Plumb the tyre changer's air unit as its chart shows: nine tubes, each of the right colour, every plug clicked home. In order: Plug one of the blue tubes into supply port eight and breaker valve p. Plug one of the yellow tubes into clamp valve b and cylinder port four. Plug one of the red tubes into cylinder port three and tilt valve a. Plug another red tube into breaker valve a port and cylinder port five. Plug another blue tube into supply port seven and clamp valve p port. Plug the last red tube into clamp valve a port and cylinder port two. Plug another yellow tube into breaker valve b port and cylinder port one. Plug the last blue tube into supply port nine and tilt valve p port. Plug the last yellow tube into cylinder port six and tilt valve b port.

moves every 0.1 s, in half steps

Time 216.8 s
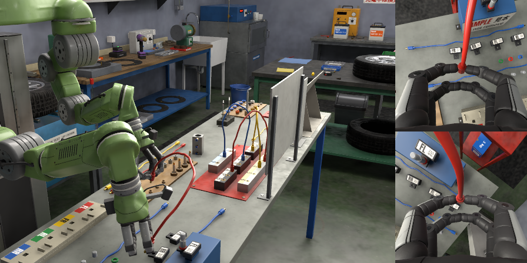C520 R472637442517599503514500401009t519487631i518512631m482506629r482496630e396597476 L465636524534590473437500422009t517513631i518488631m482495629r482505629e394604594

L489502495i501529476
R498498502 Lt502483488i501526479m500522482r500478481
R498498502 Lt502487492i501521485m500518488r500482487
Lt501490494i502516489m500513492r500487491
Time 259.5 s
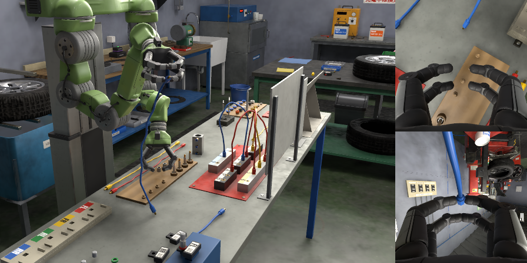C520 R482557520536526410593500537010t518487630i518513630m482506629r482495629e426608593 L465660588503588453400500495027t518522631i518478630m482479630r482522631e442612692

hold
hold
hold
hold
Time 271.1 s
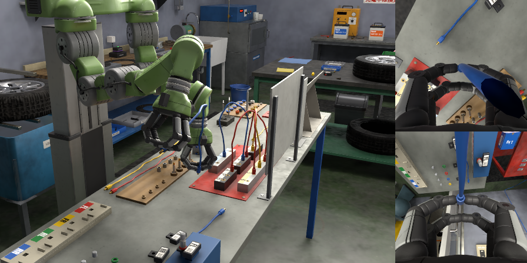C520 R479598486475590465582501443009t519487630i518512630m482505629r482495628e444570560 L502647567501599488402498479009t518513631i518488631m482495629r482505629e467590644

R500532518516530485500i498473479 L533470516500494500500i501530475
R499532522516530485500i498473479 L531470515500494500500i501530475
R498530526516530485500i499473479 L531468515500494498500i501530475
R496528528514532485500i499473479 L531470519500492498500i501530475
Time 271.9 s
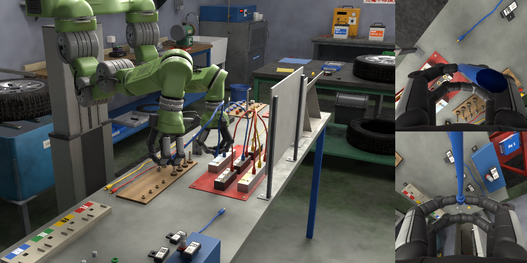C520 R479612497487599493548500412009t519487630i518512630m482505629r482495629e437566560 L516634573502599488405498469009t518513631i518488631m482495629r482505629e473583645

R488524546508534483500t500509494i499485491m500488492r500512492 L527464516500492498500i501530474
R489524549505534485500t500511493i499483489m500485490r500515490 L525464518500494500500i502530474
R489524551505534485500t500513491i499480486m500483487r500517488 L525464518502494500500i502530474
R489524551505534485500t499515489i499478484m500480485r500520485 L525464516502492500500i502530474
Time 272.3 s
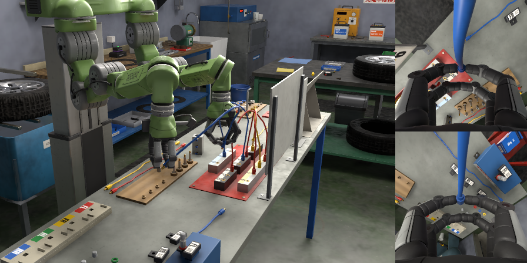C520 R477617506496600498527499404009t519487630i518512630m482505629r482495629e430570567 L521628576503599489406499465009t518513630i518488631m482495629r482505629e476578646

R489524551503534484500t499517488i499475481m500478482r500522483 L525466516502492500500i502530474
R489526551503534484500t500518486i499473478m500476479r500524480 L525464516500494498500i502530474
R489524551502534484500i499473479 L525462518500492498500i502530474
R489526551499534485500i499473479m500476480 L525462518500492500500i502530474
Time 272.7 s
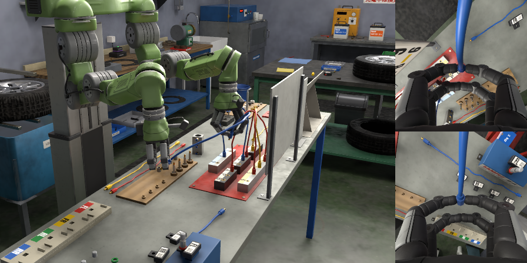C520 R475623516508600500502500400009t519487630i518512630m482505629r482495628e422580577 L527621578504599490408500460009t518513630i518488631m482495629r482505629e479572646

R489526551499532485500t499518487i499473479 L525464516500494500500i502530474
R491526549500532484500 L527464516502494500500i502530474
R492522543499530485500 L523468515502494500500i502530474
R494516536498524489500t500517488i499475481m500478482r500522482 L516474512500494500500i502530474
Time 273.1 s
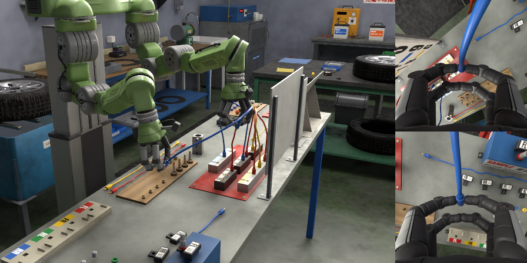C520 R473629527521598494475500403009t518487630i518512630m482505629r482495628e414593587 L533612582504600491411499455009t518513630i518488631m482495629r482505629e482566645

R497510524499514494500t501514491i499479486m500482487r500518487 L508486508i502530474
R497504512500506498500t501510494i499484490m500487491r500513492 L503492505i502530474
Rt500508495i499487492m500489493r500510493e511548486 Lt500481487i502530474e508526494
Ri499487492 Li502530474
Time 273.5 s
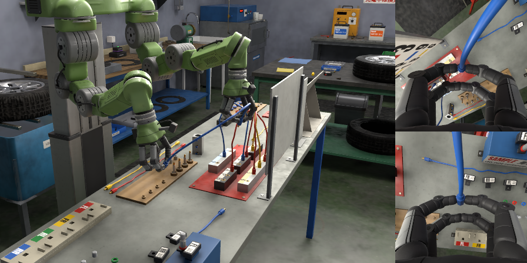C520 R473630530523597493468500405009t519487630i518512630m482505629r482495629e411595590 L535610582504600491412499453009t518513631i518488631m482495629r482505629e484567645

Ri499487492 Li502530474
Li502530474
Li502530474
Li502530474
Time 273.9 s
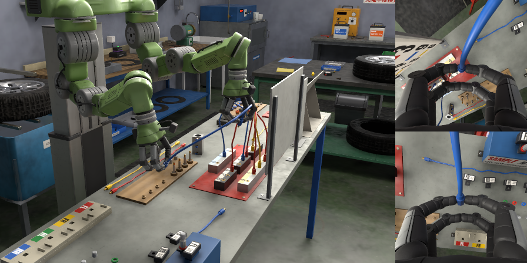C520 R473630530523597493469500405009t518487630i518512630m482505629r482495629e411595590 L535611582504600491411499453009t518513631i518488631m482495629r482505629e484568645

Li502530474 B499503500
Li502530474 B498510500
Li502530474 B497519500
Li502530474 B496528500
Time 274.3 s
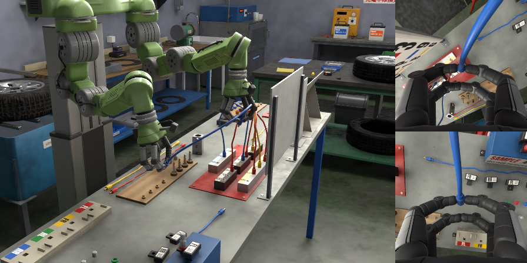C520 R474631532523597493469501405009t518487630i518512630m482505629r482495629e413595594 L535611585504600492411500453009t518513631i518488631m482495629r482505629e485568649

Ri499487492 Li502530474 B494536500
Ri499487492 Li502530474 B493543500
Ri499487492 Li502530474 B491549500
Ri499487492 L497498503i502530474 B490554500
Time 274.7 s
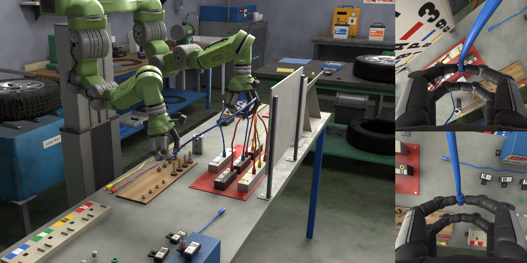C520 R480630551523597493469500405009t518487630i518512630m482505629r482495629e418595611 L541611604504600491412499453009t518513631i518488631m482495629r482505629e490568666

Ri499487492 Li502530474 B490559499
Ri499487492 Li502530474 B490563499
Ri499487492 Li502530474 B489566500
Ri499487492 Li502530474 B488569500
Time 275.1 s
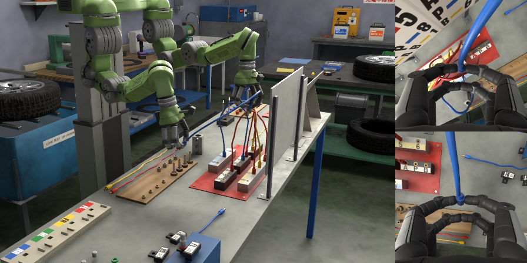C520 R487630576523597493469501405009t518487630i518512630m482505629r482495629e425595637 L548611628504600492411500454009t518513631i518488631m482495629r482505629e498568692

Ri499487492 Lt500482488i502530474 B488570500
Ri499487492 Li502530474 B488570500
Ri499487492 Li502530474 B488568500
Ri498487492 Li502530474 B489566500
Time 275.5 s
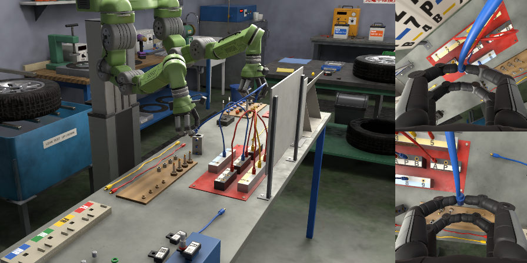C520 R495630606523597493469500405009t518487630i518512630m482505629r482495629e434595666 L557611658504600491411499454009t518513631i518488631m482495629r482505629e506568721

Ri498487492 Li502530474 B489563500
Ri498487492 Li502530474 B490559500
Ri498487492 Li502530474 B491554499
Ri498487492 Li502530474 B492548499
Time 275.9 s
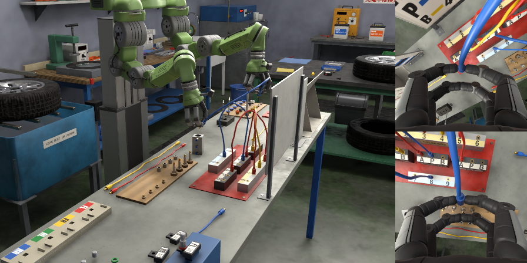C520 R502630628523597493469500405009t518487630i518512630m482505629r482495629e441595690 L564611680504600491411499454009t518513631i518488631m482495629r482505629e514568745

Ri498487492 Li502530473 B493542500
Ri498487492 Li502530473 B494535500
Ri498487492 Li502530473 B495527500
Ri498487492 Li502530473 B497519500
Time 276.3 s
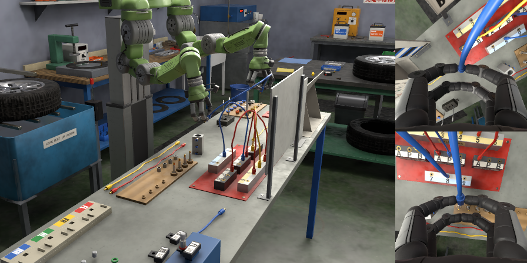C520 R507630645523597492468500405009t518487630i518512630m482505629r482495629e446595706 L569611697504600491411499454009t518513631i518488631m482495629r482505629e518568760

Ri498487492 Li502530473 B499510500
Ri498487492 Li502530473
Ri498487492 Li502530473
Ri498487492 Li502530473
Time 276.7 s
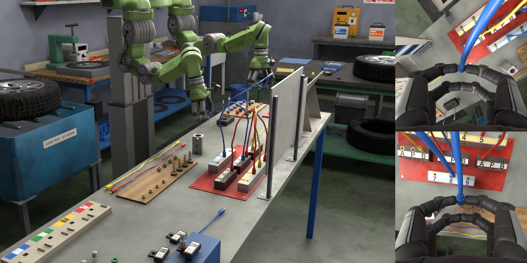C520 R508630648523597493468500405009t518487630i518512630m482505629r482495629e447595708 L570611700504600491411499454009t518513631i518488631m482495629r482505629e519568763

Ri498487492 Li502530473
Ri498487492 Li502530473
Ri498487492 Li502530473
Ri498487492 Li502530473
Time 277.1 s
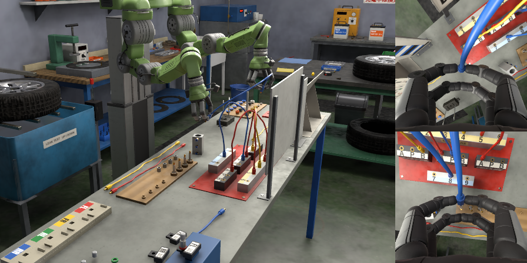C520 R508630647523597493468500405009t518487630i518512630m482505629r482495629e446595708 L570611700504600491411500454009t518513631i518488631m482495629r482505629e519568763

Ri498487492 Li502530473
Ri498487492 Li502530473
Ri498487492 Li502530473
Ri498487492 Li502530473
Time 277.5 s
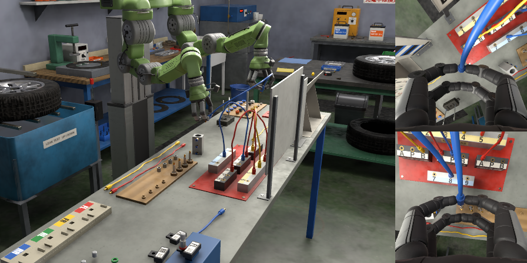C520 R508630647523597493468500405009t518487630i518512630m482505629r482495629e446595708 L570611700504600491411500454009t518513631i518488631m482495629r482505629e519568763

Ri498487492 Li502530473
R501498506i498487492 Li502530473
R508506520500506502500i498487492 L500510508i502530473
R518518537500514502500i498487492 L502524511498498500500i502530473
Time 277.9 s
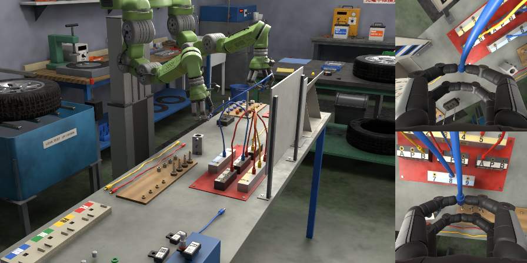C520 R509631649522597492467500406009t518487630i518512630m482505629r482495629e446595709 L570611700504600491411500454009t518513631i518488631m482495629r482505629e519569763

R534532557500524502500i498487492 L505540515i502530473
R549542574500528500500i498487492 L508552520497498497500i502530473
R556548578495526493500t500510494i498484490m500487491r500513492 L511558525497498497500i502530473
R560552571491520486500i498484490 L513558525497498497500i502530473
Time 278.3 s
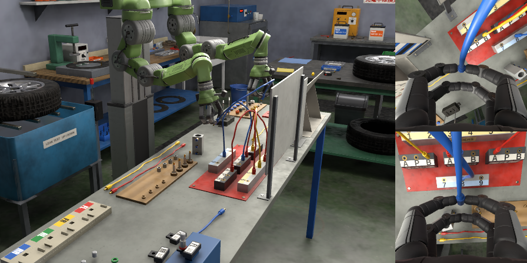C520 R518640662521597487450500413009t518487630i518512630m482505629r482495629e445599715 L572622703505599490412500452009t518513631i518488631m482495629r482505629e518577766

R565560560487514477500i498484490 L515556526495498497500i502530473
R570564544484508472500t500512492i498481487m500484488r500516489 L517556526i502530473
R569568513486502479500t501514491i498478485m500482486r500519487 L519554527497500497500i502530473
R563570483492498488500t501516489i498476482m500479483r500521484 L521552527495500497500i502530473
